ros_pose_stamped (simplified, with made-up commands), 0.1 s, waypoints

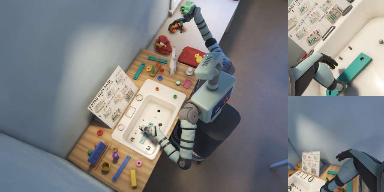R 550 -216 461, -30 83 -47, 94 35 0, 81, tips 12 -9 103, 18 88 104, 3 89 106. L 264 445 48, 0 0 -100, -96 -26 -1, 52, tips 13 -7 104, 18 -71 105, 3 -72 105. Base. Camera -157 727 1597, 38 -28 -88, -71 -70 -8
right_pose: {position: {x: 0.5501, y: -0.2155, z: 0.4610}, orientation: {x: -0.490, y: -0.705, z: -0.294, w: 0.420}}
right_gripper: {position: 0.0806}
right_thumb: {thumb_x: 0.0125, thumb_y: -0.0094, thumb_z: 0.1033}
right_index: {index_x: 0.0180, index_y: 0.0883, index_z: 0.1042}
right_middle: {middle_x: 0.0034, middle_y: 0.0890, middle_z: 0.1056}
left_pose: {position: {x: 0.2638, y: 0.4447, z: 0.0485}, orientation: {x: -0.795, y: 0.607, z: -0.001, w: 0.003}}
left_gripper: {position: 0.0520}
left_thumb: {thumb_x: 0.0129, thumb_y: -0.0068, thumb_z: 0.1043}
left_index: {index_x: 0.0175, index_y: -0.0712, index_z: 0.1055}
left_middle: {middle_x: 0.0033, middle_y: -0.0717, middle_z: 0.1053}
base: {forward: 0.0000, left: 0.0000, turn_left: 0.000}

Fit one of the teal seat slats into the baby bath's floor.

right_pose: {position: {x: 0.5505, y: -0.2150, z: 0.4609}, orientation: {x: -0.495, y: -0.702, z: -0.297, w: 0.418}}
right_thumb: {thumb_x: 0.0127, thumb_y: -0.0094, thumb_z: 0.1033}
right_index: {index_x: 0.0180, index_y: 0.0888, index_z: 0.1043}
right_middle: {middle_x: 0.0037, middle_y: 0.0890, middle_z: 0.1056}
left_pose: {position: {x: 0.2652, y: 0.4455, z: 0.0318}, orientation: {x: -0.795, y: 0.607, z: 0.000, w: 0.003}}
left_gripper: {position: 0.0519}
left_thumb: {thumb_x: 0.0130, thumb_y: -0.0082, thumb_z: 0.1043}
left_index: {index_x: 0.0175, index_y: -0.0703, index_z: 0.1055}
left_middle: {middle_x: 0.0033, middle_y: -0.0703, middle_z: 0.1053}
base: {forward: 0.0003, left: 0.0001, turn_left: 0.001}
